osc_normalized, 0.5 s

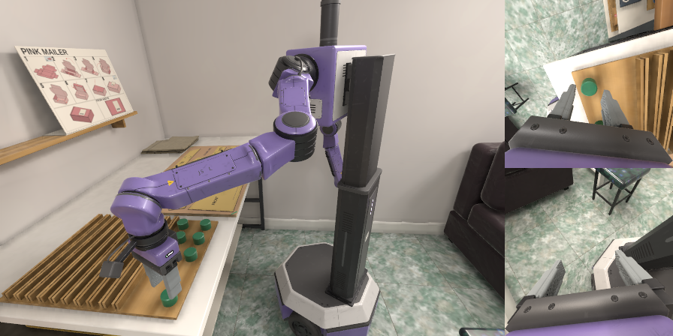R -78 -293 466, -65 14 -75, -1 98 19, 94. L 69 770 860, 0 0 -100, 100 9 0, 48. Base. Camera -329 927 1286, 58 -70 -41, -79 -62 -7

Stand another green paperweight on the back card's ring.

[0.000, 0.000, 0.000, 0.000, 0.000, 0.000, -1.00, 0.007, -0.004, -0.114, 0.000, 0.000, 0.000, -0.02, 0.000, 0.000, 0.000]
